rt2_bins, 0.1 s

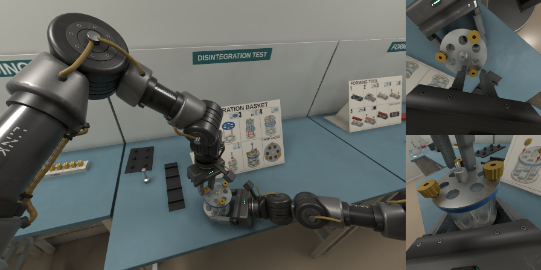R 478 -16 16, 21 90 -39, 97 -23 0, 95. L 486 27 98, 0 0 -100, -63 78 0, 31. Base. Camera 137 7 584, 80 7 -59, 9 -100 0

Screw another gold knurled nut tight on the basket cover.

0 128 128 128 128 128 128 57 128 128 129 128 128 148 183 128 128 128
